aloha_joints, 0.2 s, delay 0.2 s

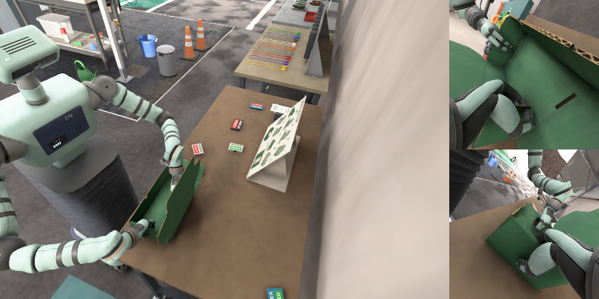R joints 57 40 -45 78 121 -78 -46, 535 -95 831, 7 16 -99, -12 98 15, 5, tips 11 34 101, 16 49 104, 4 53 102. L joints 44 36 -35 98 74 -80 -2, 531 118 806, 18 15 -97, -40 91 7, 0, tips 16 -27 91, 17 -38 89, 5 -39 53. Torso joints 219. Base. Camera 942 -302 1695, -31 62 -72, 88 48 4
[0.762, 0.634, -0.612, 1.707, 1.286, -1.395, -0.032, 0.00, 0.016, -0.027, 0.091, 0.017, -0.038, 0.089, 0.005, -0.039, 0.053, 0.999, 0.704, -0.785, 1.354, 2.116, -1.358, -0.804, 0.06, 0.011, 0.034, 0.101, 0.016, 0.049, 0.104, 0.004, 0.053, 0.102, 0.219, 0.000, 0.000, 0.000]

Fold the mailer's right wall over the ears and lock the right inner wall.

[0.753, 0.646, -0.603, 1.738, 1.278, -1.370, -0.083, 0.00, 0.015, -0.026, 0.091, 0.017, -0.039, 0.089, 0.005, -0.038, 0.052, 1.026, 0.685, -0.837, 1.346, 2.034, -1.352, -0.755, 0.00, 0.016, 0.055, 0.090, 0.017, 0.031, 0.096, 0.004, 0.051, 0.102, 0.218, 0.000, 0.000, 0.000]
